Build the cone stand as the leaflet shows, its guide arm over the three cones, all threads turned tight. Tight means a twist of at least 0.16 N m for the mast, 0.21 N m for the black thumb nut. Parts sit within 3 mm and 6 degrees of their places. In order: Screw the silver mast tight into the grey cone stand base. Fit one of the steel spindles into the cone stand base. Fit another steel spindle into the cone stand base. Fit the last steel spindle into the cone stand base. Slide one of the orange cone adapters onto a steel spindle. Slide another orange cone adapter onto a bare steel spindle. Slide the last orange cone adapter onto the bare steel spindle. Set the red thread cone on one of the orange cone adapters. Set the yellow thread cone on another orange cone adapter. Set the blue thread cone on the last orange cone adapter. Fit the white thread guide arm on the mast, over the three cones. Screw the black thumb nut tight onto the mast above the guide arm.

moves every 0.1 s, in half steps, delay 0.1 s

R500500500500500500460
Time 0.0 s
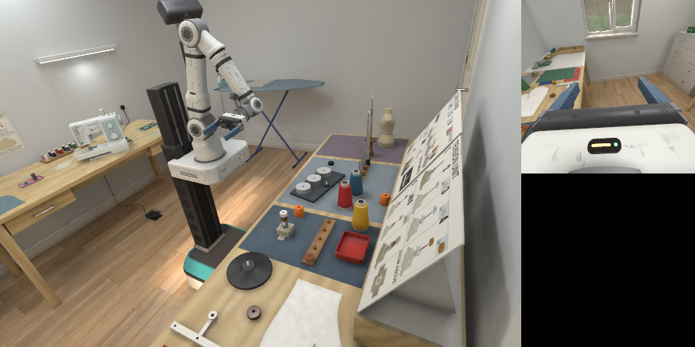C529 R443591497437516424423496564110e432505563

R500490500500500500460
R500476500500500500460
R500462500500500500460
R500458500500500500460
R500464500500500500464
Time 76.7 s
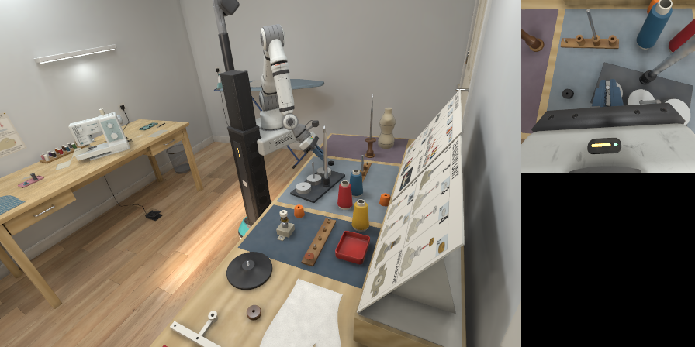C529 R552652535560576474461499408007e510523589

R500516502
R500500498500500500500
R500500500502500502500
hold
hold
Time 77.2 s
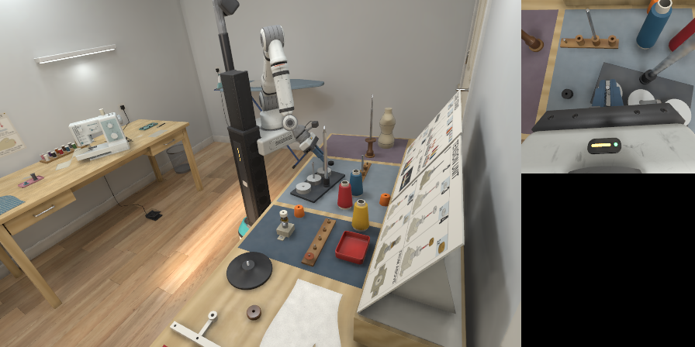C529 R552652535560576474461500408007e510523589

hold
hold
R500500500500500500519
hold
hold
hold
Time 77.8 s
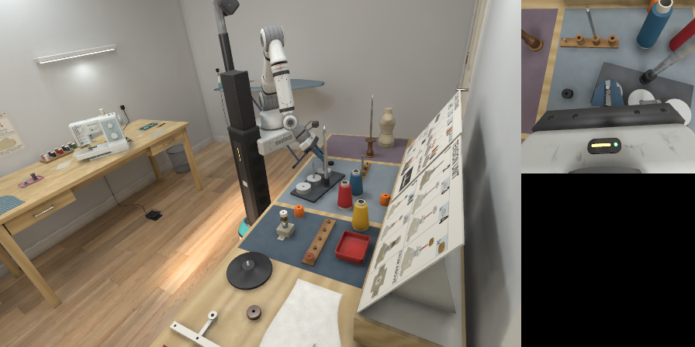C529 R552652535560576474461499408013e510523589

R500500502
hold
hold
hold
hold
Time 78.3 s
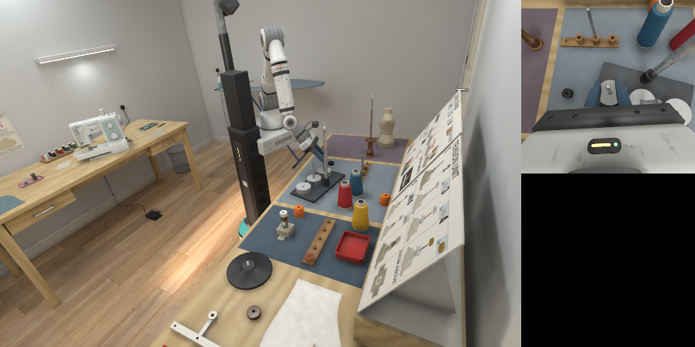C529 R552652535559576474461499408026e510523589

R500482500
R502462500
R506448499
R517450497498500500503
R541460490498500498500
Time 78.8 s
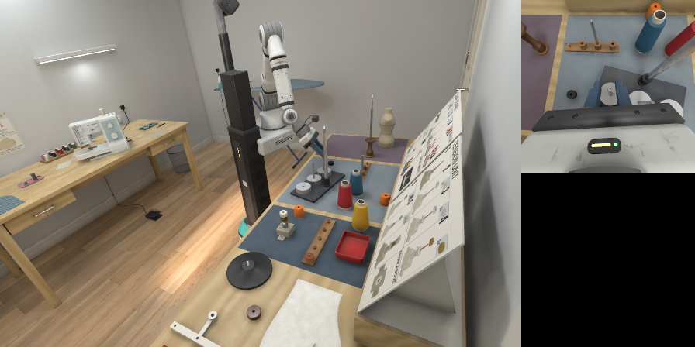C529 R552645535559576474461499408026e509520594

R568472486497500495500
R594490479497502495500
R608502474497502495500
R610510472499502494500
R603512475499502494500
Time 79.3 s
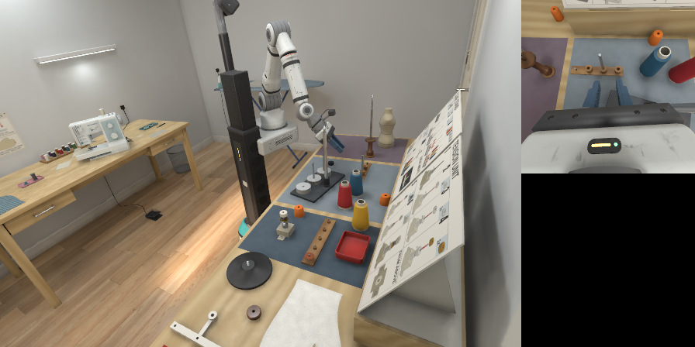C529 R573641530562574472460498408029e517520596

R588512480
R571510484497500495500
R547506490
R528502492
R513500497
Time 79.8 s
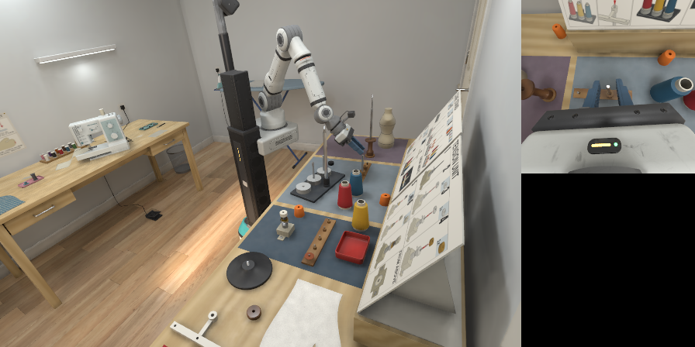C529 R591644526564571471460499409029e528526591

hold
hold
hold
hold
R502516498
R502530498500500498500
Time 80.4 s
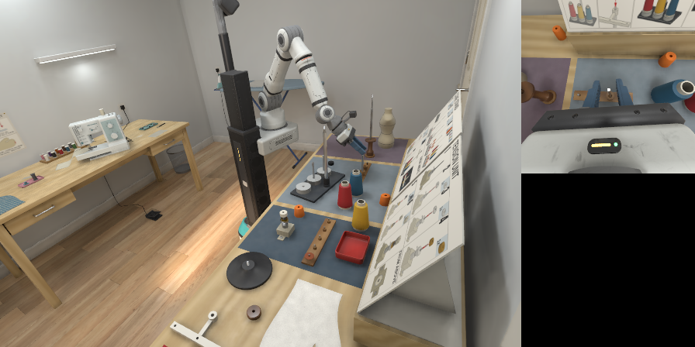C529 R592644526564571471460499409029e529527591

R504544499
R502542498
R502534498
R502522498
hold
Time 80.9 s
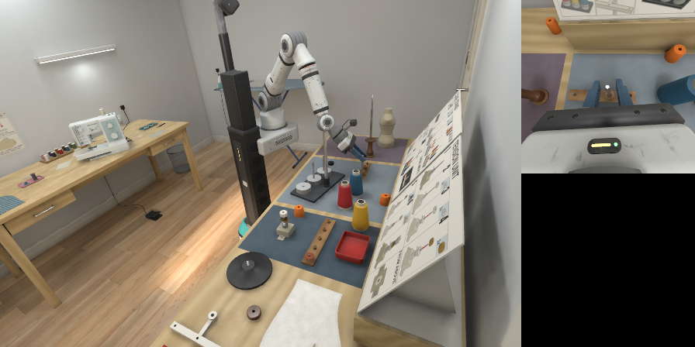C529 R593653525565570471460500409029e532532586

R500502500
hold
R500500500500500500471
hold
hold
hold
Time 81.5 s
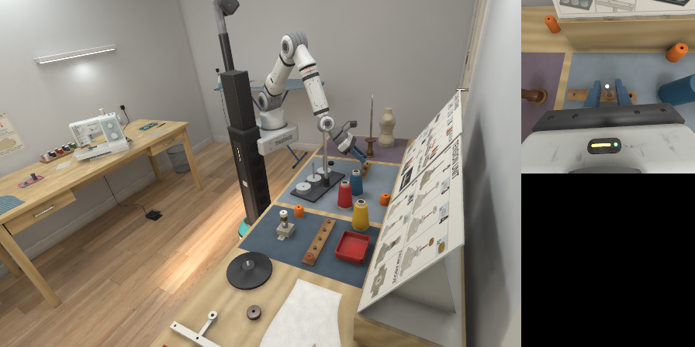C529 R593654525565570471460500409022e533533585

hold
hold
hold
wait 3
R500480500
R498458502
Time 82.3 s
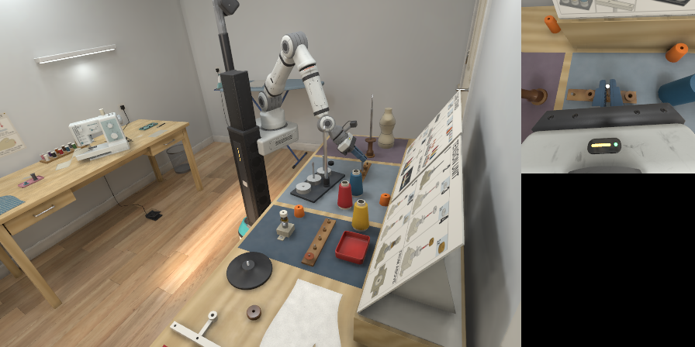C529 R593654525565570471460500408007e533533585

R491434502
R482422506500502500500
R467408509
R452398512500502500500
R442400514500504500500
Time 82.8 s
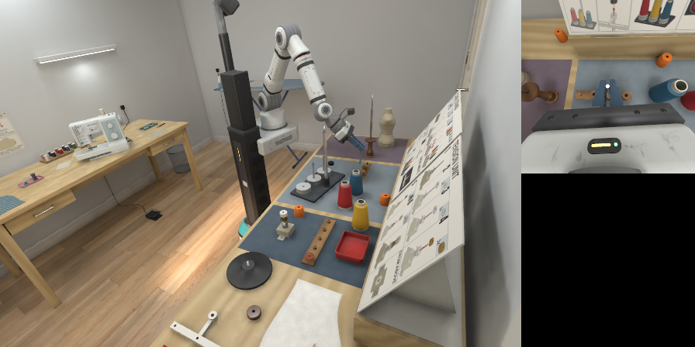C529 R590638526565570470459499409007e526523595

R436408513500506500500
R433422508500506500500
R426434503500508500500
R419452495500510500500
R414464490500512500500
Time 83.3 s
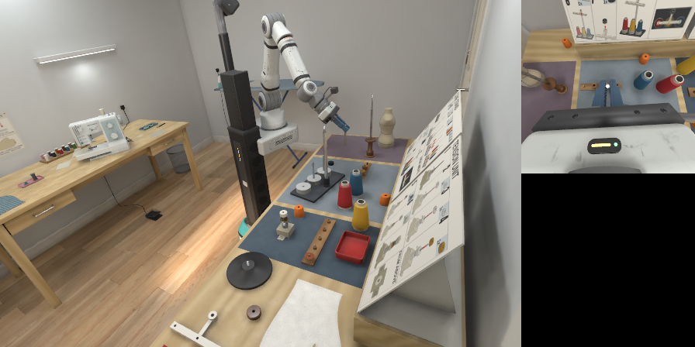C529 R573616529563570467454499411007e512511612

R408478482500514500500
R403490475500516502500
R402506471500518502500
R407516468500518500500
R414528463500516500500
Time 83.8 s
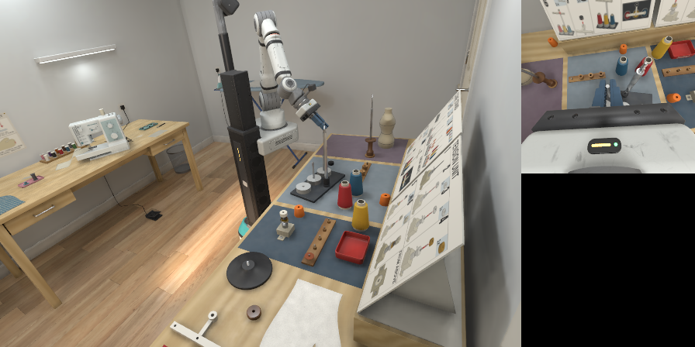C529 R550611524558570459443499418007e504508617

R422540461500514500500
R435554460500512502500
R443564459500512502500
R450572459500510500500
R452578459500508500500
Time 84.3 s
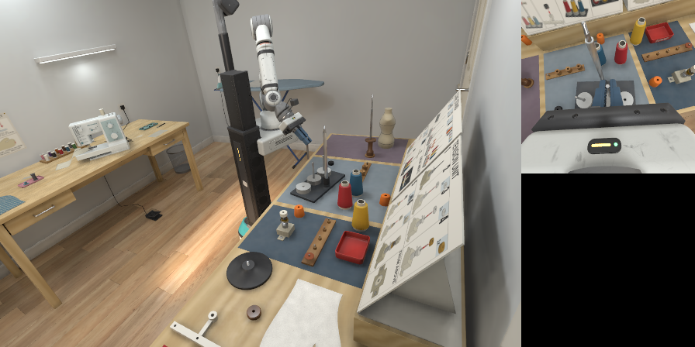C529 R531622514553570453434499425007e499513606

R462572465500506500500
R474562476
R486544487500504500500
R493528494
R498512500
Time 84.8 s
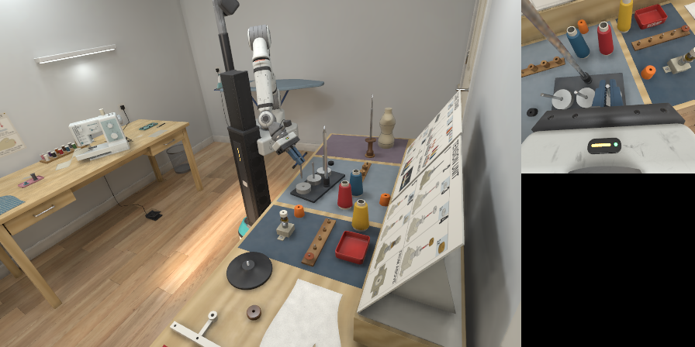C529 R522639507551570450431500428007e496522590

hold
hold
R500500500
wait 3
R505514497500500502500
R507526495
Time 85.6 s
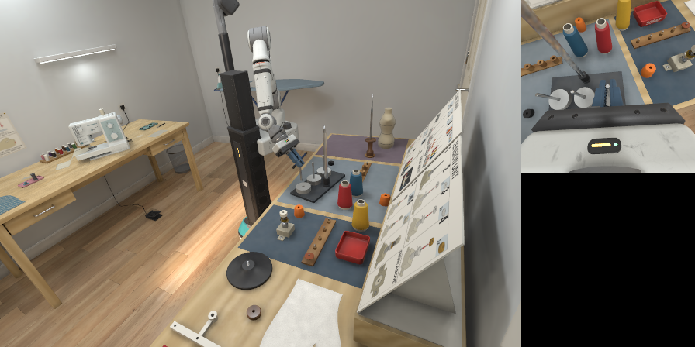C529 R522641506551570450430499428007e495523589

R508530493
R505522495
hold
hold
hold
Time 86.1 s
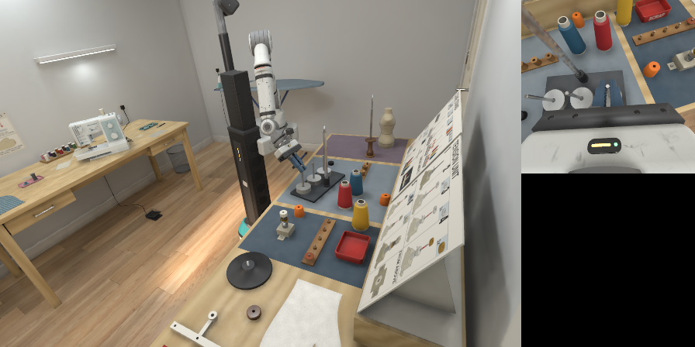C529 R523646505550571450430499428007e496526584

hold
R500500500
R500502500
R500506500
R500510500
R500512500
R500512500
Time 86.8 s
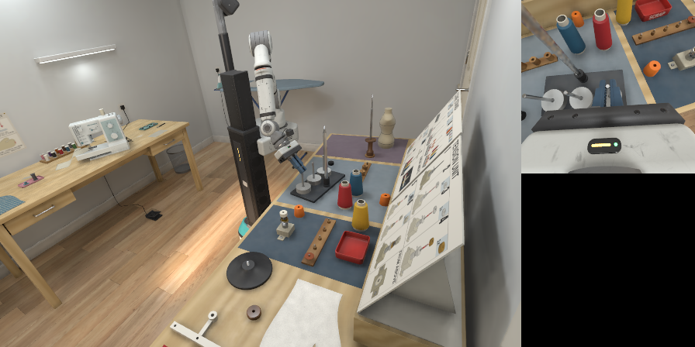C529 R523647505550571450430499428007e496527583

R500512500
R500512500
R500512500
R500510500
R500510500
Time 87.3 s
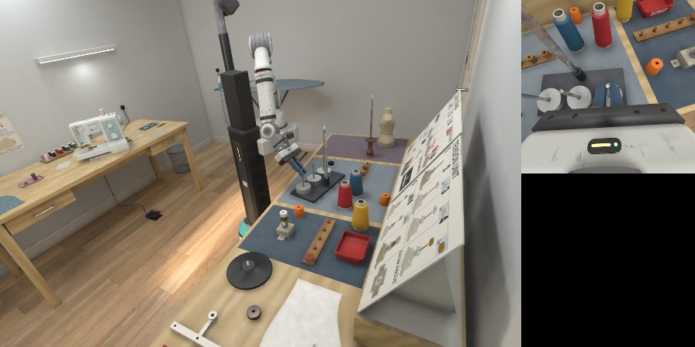C529 R523651505550571450430499428007e496528581

R500512500
R500512500
R500512502
R500518500
R500500498500500500500
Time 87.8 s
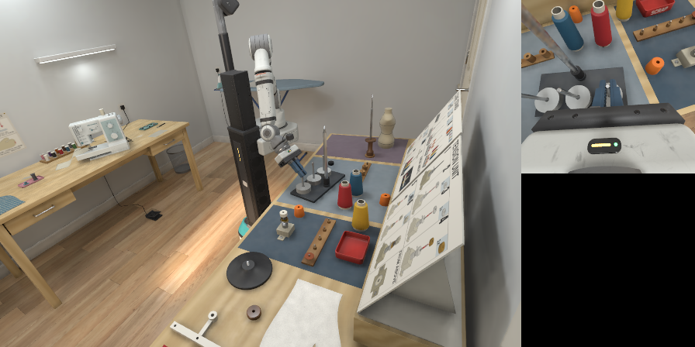C529 R523652505551570449430499428007e496530580

hold
hold
hold
R500500500
hold
R500500500500500500519
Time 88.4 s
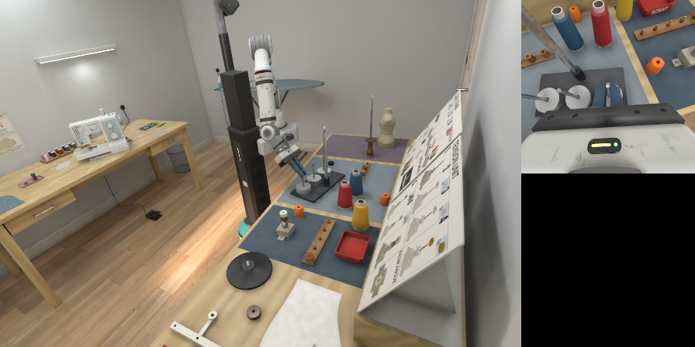C529 R523652505551570450430499428007e496530580

hold
hold
R502500502500500502500
hold
hold
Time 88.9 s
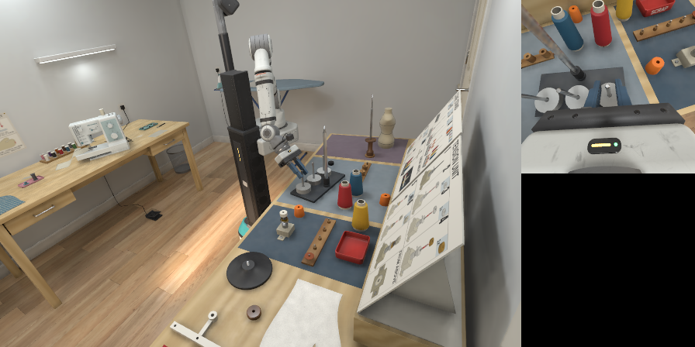C529 R523652505550570450430499428026e496530580

hold
hold
R500482500
R500464498
R503448497
R508444490500500500538
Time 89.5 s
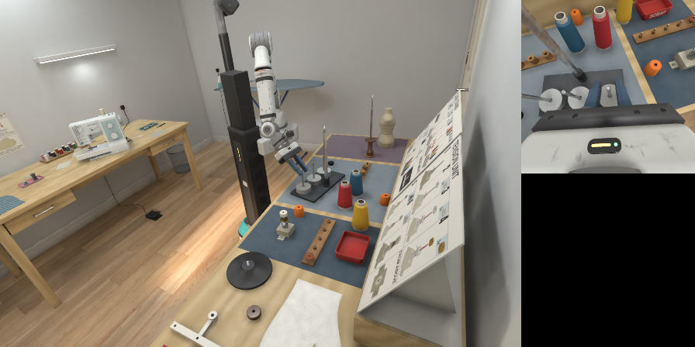C529 R523647505550570450430498428026e496527582

R520450474502498500500
R532462456505496503500
R548476437509494506500
R561486423511492506500
R572494421511492506500
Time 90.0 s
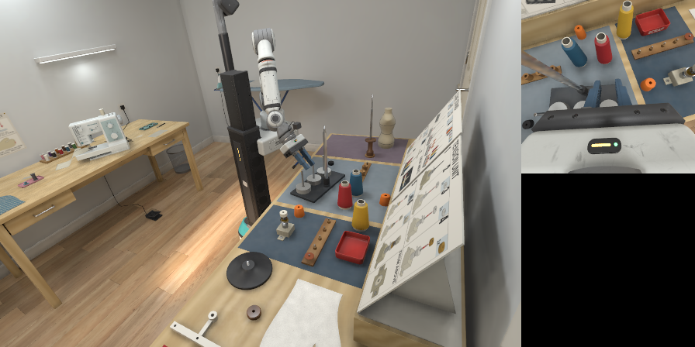C529 R531637495550574454433500426028e500525586

R579498425513494507500
R586500434512494509500
R590502442510496510500
R594508451510496510500
R597510457508498510500
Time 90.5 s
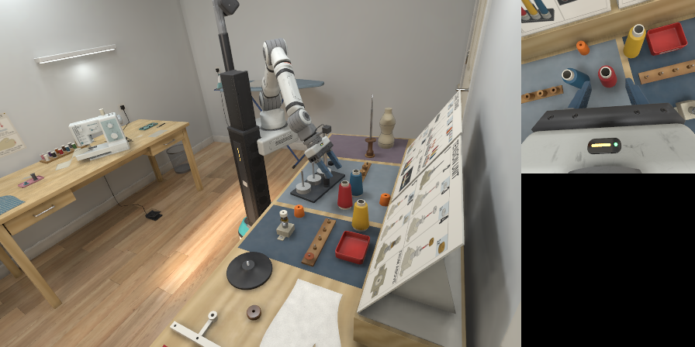C529 R552637478546582465437502423064e511536575

R601520468508500512500
R601528477508500512500
R599540484507500514500
R594546491507502514500
R588550498506502511500
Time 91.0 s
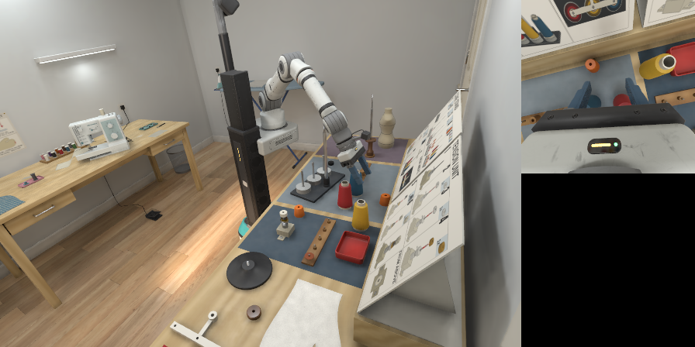C529 R577644471537589472437501422064e526550567

R577550502504502509500
R563544503502502509500
R549536502503502507500
R532524503
R520516502502500502500
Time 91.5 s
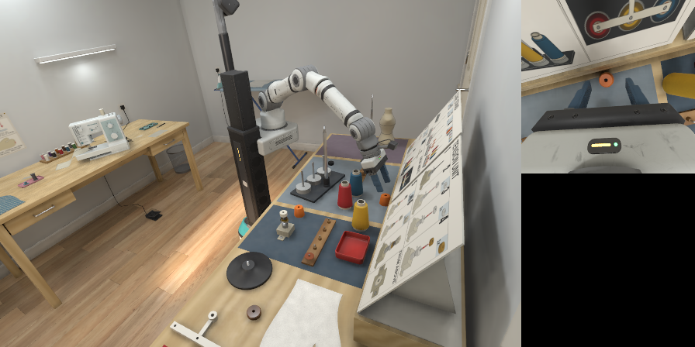C529 R594655471529592475436499424064e539565564

hold
hold
R500500500
hold
hold
R500514500
